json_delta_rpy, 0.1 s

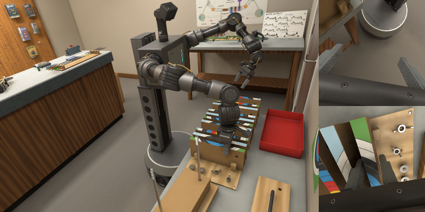R 592 -453 104, 0 0 -100, 0 -100 0, 30. L 500 216 125, -44 -30 -85, -57 82 0, 110. Base. Camera 761 -1162 785, -51 70 -50, 85 51 -14

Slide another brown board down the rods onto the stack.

{"right": {"position": {"x": 0.0, "y": -0.4, "z": -0.6}, "rotation": {"roll": 0.0, "pitch": 0.0, "yaw": -0.3}, "grip": 0.00}}
